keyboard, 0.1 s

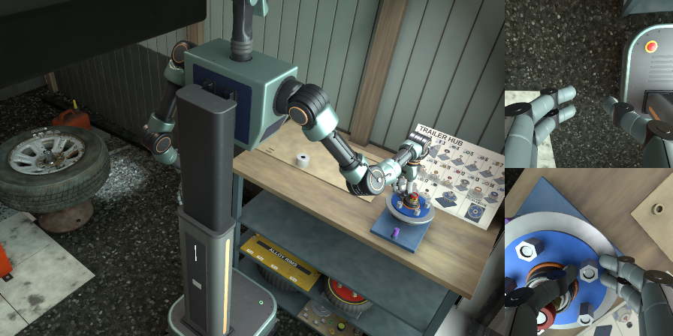R 645 1051 1228, 0 100 0, -18 0 98, 23, tips 0 -21 145, 12 20 147, -12 20 146. L -234 1369 1434, -11 99 6, 73 12 -67, 30, tips 0 24 145, 12 -23 147, -12 -23 147. Base. Camera 2028, 4 62 79, 100 -6 0

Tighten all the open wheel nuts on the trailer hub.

R> s2
